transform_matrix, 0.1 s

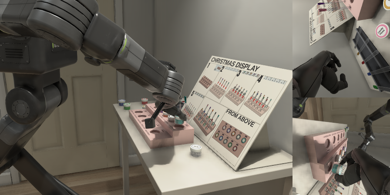R 492 -55 91, 55 53 -64, -69 72 0, 17, tips 15 24 125, 15 67 125, 7 45 63, -10 43 56, -22 42 51. L 463 366 129, 64 55 -54, -65 76 -1, 12, tips 18 -28 107, 18 -66 107, 7 -43 74, -10 -40 66, -22 -39 59. Base. Camera 488 -840 367, -13 96 -26, 99 13 0
right matrix: -0.466 -0.692 0.552 0.492 -0.444 0.722 0.530 -0.055 -0.765 0.002 -0.644 0.091; gripper: 0.017; thumb: 0.015 0.024 0.125; index: 0.015 0.067 0.125; middle: 0.007 0.045 0.063; ring: -0.010 0.043 0.056; little: -0.022 0.042 0.051
left matrix: -0.404 -0.653 0.641 0.463 -0.355 0.758 0.548 0.366 -0.843 -0.006 -0.538 0.129; gripper: 0.012; thumb: 0.018 -0.028 0.107; index: 0.018 -0.066 0.107; middle: 0.007 -0.043 0.074; ring: -0.010 -0.040 0.066; little: -0.022 -0.039 0.059
base: 0.000 0.000 0.000

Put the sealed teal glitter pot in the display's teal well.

right matrix: -0.464 -0.692 0.553 0.492 -0.442 0.722 0.532 -0.055 -0.767 0.002 -0.641 0.083; gripper: 0.002; thumb: 0.016 0.038 0.122; index: 0.017 0.054 0.122; little: -0.021 0.041 0.051
left matrix: -0.404 -0.653 0.641 0.463 -0.354 0.758 0.548 0.366 -0.843 -0.005 -0.537 0.129; index: 0.017 -0.066 0.107; little: -0.021 -0.039 0.059
